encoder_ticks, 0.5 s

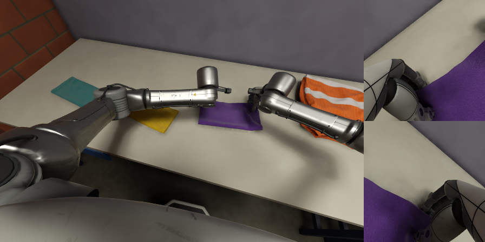R joints 50 51 -65 102 39 -67 67, 679 -224 849, -12 0 -99, 99 0 -12, 25, tips 15 30 134, 25 71 136, 6 71 136, -11 71 131. L joints 55 24 -67 94 30 -83 77, 662 -3 850, -13 0 -99, -99 1 13, 22, tips 15 -32 134, 25 -70 135, 6 -70 135, -11 -71 131. Torso joints 747. Base. Head 12 55. Camera 127 13 1435, 56 12 -82, 21 -98 0
2612,2626,1304,3211,2487,1280,2813,25,15,30,134,25,71,136,6,71,136,-11,71,131,2676,2319,1284,3116,2393,1104,2921,22,15,-32,134,25,-70,135,6,-70,135,-11,-71,131,747,0,0,2048,2183,2675

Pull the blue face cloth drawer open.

2616,2623,1305,3203,2490,1283,2808,50,13,18,134,25,84,136,7,84,136,-11,85,131,2680,2317,1285,3107,2395,1109,2918,49,13,-18,135,25,-84,135,6,-83,135,-11,-84,131,747,0,0,2048,2182,2675
